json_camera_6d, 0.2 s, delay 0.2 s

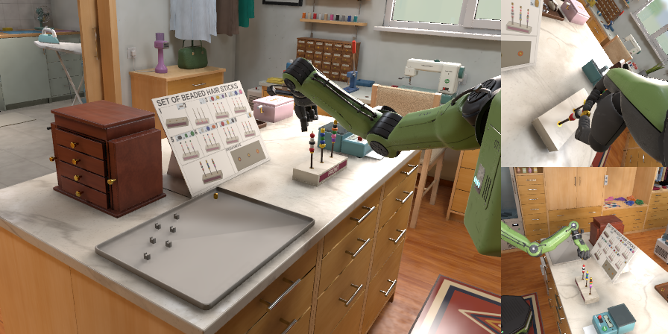R 169 -109 1354, 17 91 37, 21 -40 89, 1, tips 18 34 106, 19 57 108, 7 45 65, -10 42 57. Base. Camera 551, 4 -93 -36
{"arm": {"position": [0.169, -0.109, 1.354], "rotation": [-0.962, 0.076, 0.263, 0.212, -0.402, 0.891], "gripper": 0.001, "thumb": [0.018, 0.034, 0.106], "index": [0.019, 0.057, 0.108], "middle": [0.007, 0.045, 0.065], "ring": [-0.010, 0.042, 0.057]}, "base": [0.000, 0.000, 0.000]}

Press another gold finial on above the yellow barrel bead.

{"arm": {"position": [0.219, -0.139, 1.397], "rotation": [-0.868, -0.117, 0.482, 0.489, -0.370, 0.790], "gripper": 0.000, "thumb": [0.019, 0.038, 0.105], "index": [0.019, 0.054, 0.107], "middle": [0.007, 0.045, 0.064], "ring": [-0.010, 0.041, 0.058]}, "base": [0.000, 0.000, 0.000]}
